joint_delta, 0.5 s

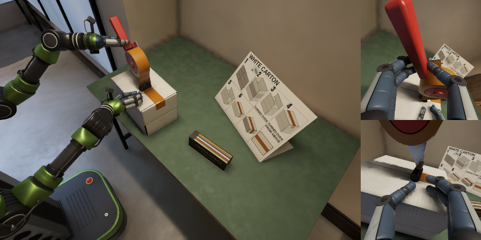R joints -17 -12 113 47 -44 34, 569 -30 209, 97 16 -19, 21 -93 29, 19, tips 0 -19 145, 12 18 147, -12 17 146. L joints -7 -2 129 45 -47 88, 616 103 373, 94 -6 -35, 10 -91 41, 17, tips 0 19 145, 12 -18 148, -12 -13 145. Torso joints 659. Base. Camera 359 -618 855, 35 47 -81, 80 -60 0

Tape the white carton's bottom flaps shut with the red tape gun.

R501499492498500489501t500500500i500501500m500500500 L587488498606460431485t500480492i500528486m500513494 B500500500
